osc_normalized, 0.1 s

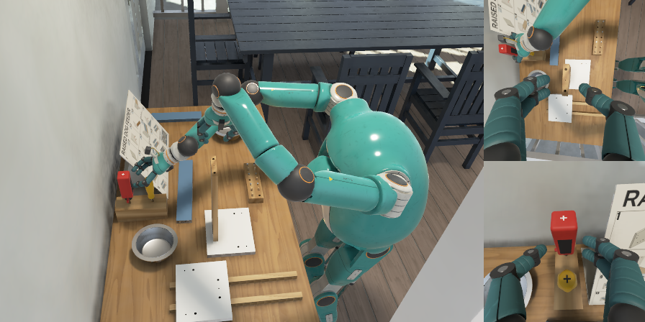R 784 -123 206, 81 1 -58, 1 -100 1, 55, tips 0 -36 145, 12 35 146, -12 36 146. L 504 -1 479, 10 -29 -95, -99 2 -11, 44, tips 0 31 145, 12 -30 147, -12 -30 147. Base. Camera 568 958 1283, -11 -72 -68, -99 12 4

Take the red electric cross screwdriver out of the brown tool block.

[0.064, 0.002, -0.043, 0.000, 0.000, 0.000, 0.13, 0.000, 0.000, 0.000, 0.000, 0.000, 0.000, 0.000, 0.000, 0.000, 0.000, 0.000, 0.000, 0.000, 0.000, 0.000, 0.30, 0.000, 0.000, 0.000, 0.000, 0.000, 0.000, 0.000, 0.000, 0.000, 0.000, 0.000, 0.000]
